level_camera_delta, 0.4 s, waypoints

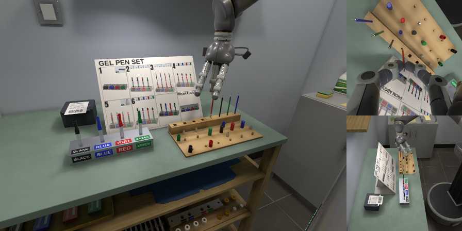R 169 221 656, -2 100 -5, -45 -5 -89, 0, tips 0 -13 177, 30 125 157, 0 10 177, -30 125 157. Camera 389, 1 46 89, 100 -3 0

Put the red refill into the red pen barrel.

R385438448500500500500t500511495i500500500m500484492r500501501
